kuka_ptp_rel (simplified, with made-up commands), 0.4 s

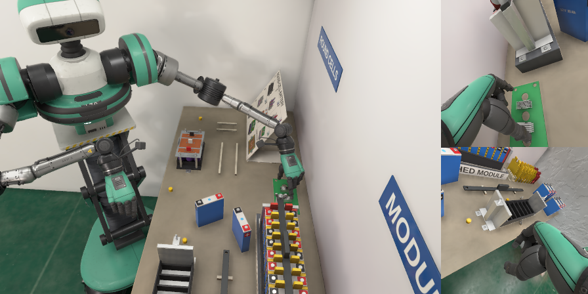R joints 65 30 -83 120 30 -94 85, 407 -4 966, -1 -1 -100, 100 -1 -1, 18, tips 15 24 125, 15 69 126, 7 43 74, -10 40 66, -21 39 60. L joints 25 55 -11 56 80 -54 -43, 510 560 864, 1 0 -100, -98 21 -1, 63, tips 15 7 125, 15 -98 126, 7 -44 74, -10 -40 66, -21 -39 59. Torso joints 337. Base. Camera 1102 -95 1785, -65 39 -65, 51 86 1

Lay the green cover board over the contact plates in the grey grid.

L: PTP_REL {A1 2.58, A2 -1.90, A3 -0.07, A4 -5.86, A5 0.52, A6 0.38, A7 -4.25}
L: GRIP(63.2)
